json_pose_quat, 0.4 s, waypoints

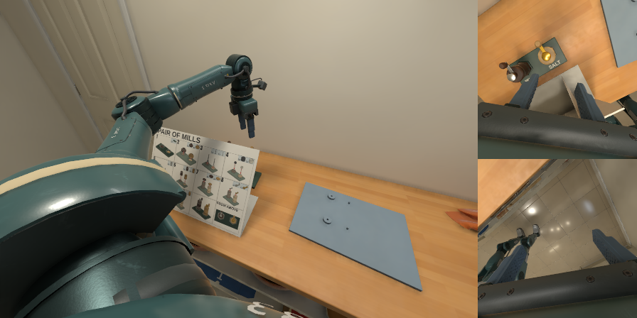R 390 -546 1254, 0 0 -100, 0 -100 0, 110. L 497 455 1151, 15 -6 -99, -34 -94 0, 60. Base. Head 47 37. Camera 89 63 1445, 55 58 -60, 73 -68 0
{"right": {"position": [0.390, -0.546, 1.254], "rotation": [0.000, -1.000, 0.000, 0.000], "gripper": 0.110}, "left": {"position": [0.497, 0.455, 1.151], "rotation": [0.015, 0.982, -0.170, 0.077], "gripper": 0.060}, "base": [0.000, 0.000, 0.000], "head": [0.819, 0.645]}

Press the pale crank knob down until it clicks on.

{"done": true}
